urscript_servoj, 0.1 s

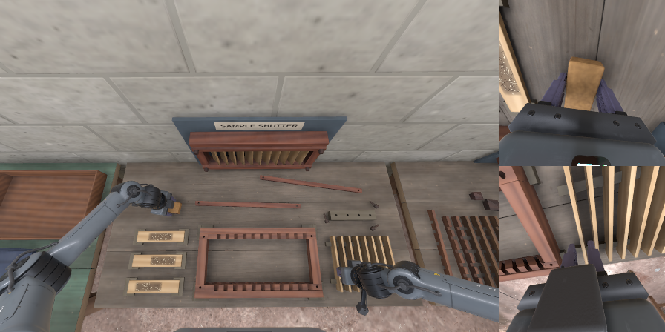R joints 23 77 -98 120 -20 -40 105, 119 -356 88, 0 0 -100, 0 -100 0, 23. L joints 19 45 -49 73 -55 -34 -8, 376 360 16, 0 0 -100, 99 -13 0, 57. Torso joints 636. Base. Head 0 69. Camera 216 0 944, 36 0 -93, 0 -100 0
servoj([0.3959, 1.3506, -1.7029, 2.0866, -0.3535, -0.6987, 1.8307]) # right
rq_move(192) # right
servoj([0.3286, 0.7785, -0.8610, 1.2789, -0.9573, -0.5962, -0.1381]) # left
rq_move(102) # left
set_torso([0.636])
set_base([0.000, 0.000, 0.0000])
set_head([-0.0017, 1.2000])

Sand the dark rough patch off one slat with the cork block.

rq_move(138) # left
set_base([0.000, 0.000, 0.0002])
